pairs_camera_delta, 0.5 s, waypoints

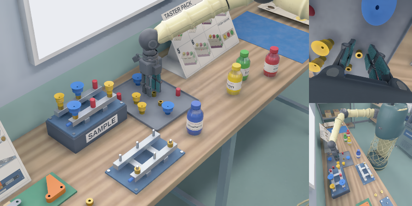R -12 -60 1974, 3 81 59, 77 -40 51, 38. Camera 1996, 0 -79 -61

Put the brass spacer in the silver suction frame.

position x=-2 y=-2 z=-8 rotation rx=+11.5 ry=-29.7 rz=-3.9
